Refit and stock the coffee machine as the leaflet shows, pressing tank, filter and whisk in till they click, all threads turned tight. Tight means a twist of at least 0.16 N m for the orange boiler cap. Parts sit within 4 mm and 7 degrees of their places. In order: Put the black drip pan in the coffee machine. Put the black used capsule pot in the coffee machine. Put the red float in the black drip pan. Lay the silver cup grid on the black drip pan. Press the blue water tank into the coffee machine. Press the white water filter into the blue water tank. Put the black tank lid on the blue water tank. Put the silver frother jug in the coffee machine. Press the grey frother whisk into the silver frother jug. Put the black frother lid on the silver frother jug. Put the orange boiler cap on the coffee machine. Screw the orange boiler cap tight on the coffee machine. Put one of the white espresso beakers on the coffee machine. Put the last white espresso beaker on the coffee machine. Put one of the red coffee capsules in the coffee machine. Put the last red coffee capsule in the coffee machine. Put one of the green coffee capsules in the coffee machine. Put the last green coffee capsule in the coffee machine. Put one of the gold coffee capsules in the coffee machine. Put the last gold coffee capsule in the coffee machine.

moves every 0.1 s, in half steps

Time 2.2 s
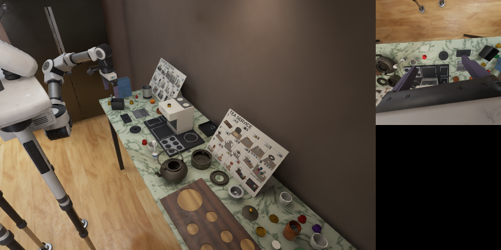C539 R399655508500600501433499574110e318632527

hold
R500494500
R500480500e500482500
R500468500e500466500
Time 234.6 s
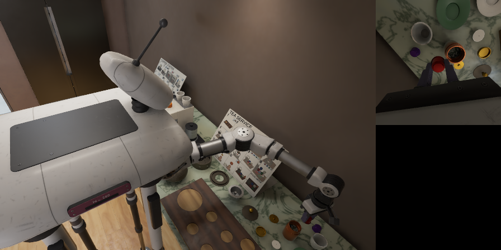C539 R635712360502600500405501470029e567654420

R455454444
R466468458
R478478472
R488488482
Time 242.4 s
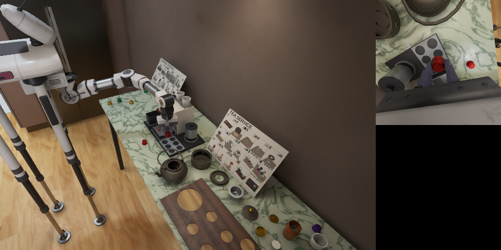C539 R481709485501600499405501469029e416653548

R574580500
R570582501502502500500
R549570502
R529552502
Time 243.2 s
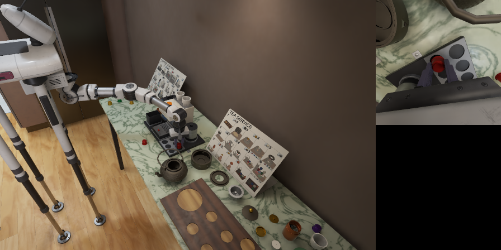C539 R496730485501600500405501470029e420667533

hold
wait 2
R502502500
R504504501
R505508503
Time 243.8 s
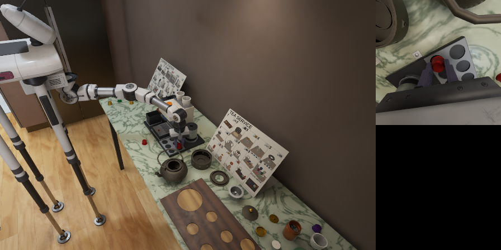C539 R497731485501600500405501470029e420667533

R504510501
R502512500
R500512500
R498510502
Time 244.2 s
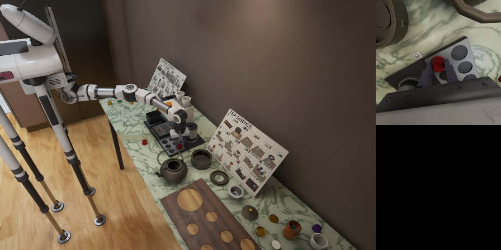C539 R497733485501600500405501470029e420668532

R500500500
hold
hold
hold
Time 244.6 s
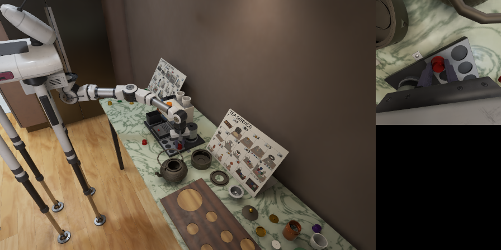C539 R497733485501600500405501470029e420668532

hold
hold
R500502502
hold
R500502500
R500502500
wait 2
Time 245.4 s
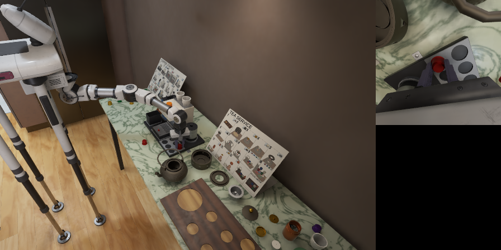C539 R497733485501600500405501470029e420668532

R500496500
R500492500
R500492500
R500494500
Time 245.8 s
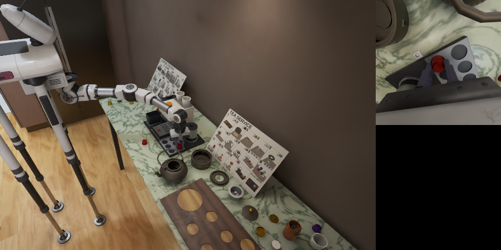C539 R497732485501600500405501470029e420668532

hold
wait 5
R500498500498500500500
R500500500
R500506502
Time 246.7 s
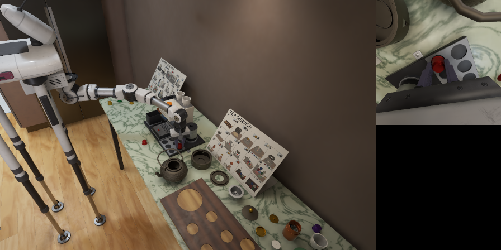C539 R497731485501600499405500470029e420668532

R500512500
R500512500
R500508500
R500504500
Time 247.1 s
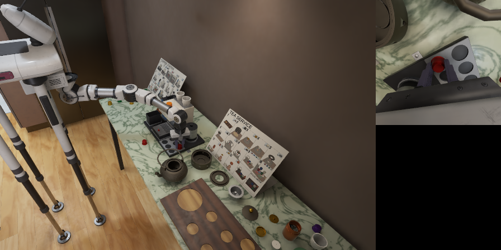C539 R497734485501600499405500470029e420669532

hold
hold
R500502500500500500510
R500502500500500500509
hold
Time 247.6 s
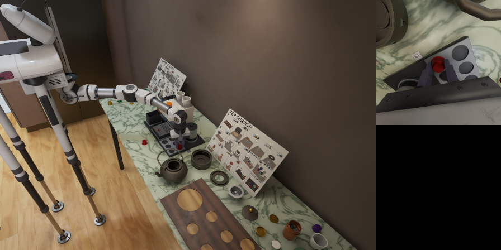C539 R497734485501600499405500470029e420669532

hold
hold
R500498500
hold
hold
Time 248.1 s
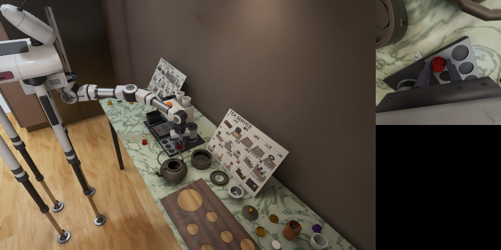C539 R497734485501600499405500470038e420669532

hold
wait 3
R500482502500500500508
R498464500
R489452494
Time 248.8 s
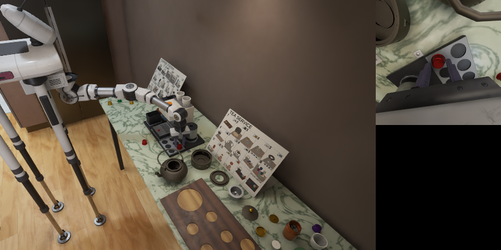C539 R497729485501600499405500470039e420667533

R477452487
R459458480
R441468482
R418476497
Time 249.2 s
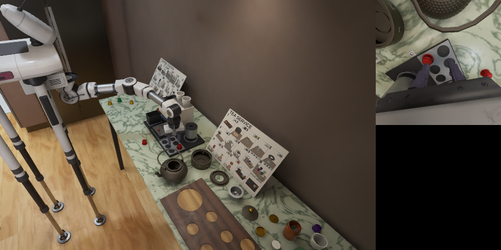C539 R487721482501600500405501470046e419661540

R399482516
R386488533
R382492540
R383498546
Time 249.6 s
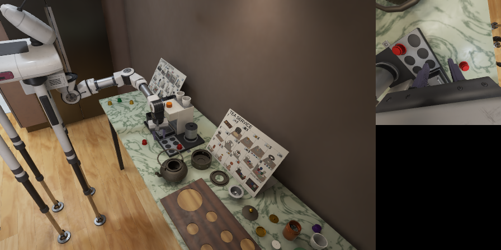C539 R463718489502600500405502470046e412655561

R385502547
R397512543
R411522535
R440530525501498504500
